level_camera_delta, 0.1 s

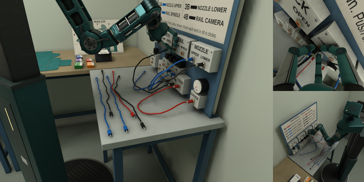R 174 208 875, 68 68 26, 53 -22 -82, 22, tips 0 -20 152, 14 8 151, -19 11 152. Base. Camera 444, 1 46 89, 100 -2 0

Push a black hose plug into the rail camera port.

R498504501505501483504t500500500i505503502m500500500 B500500500
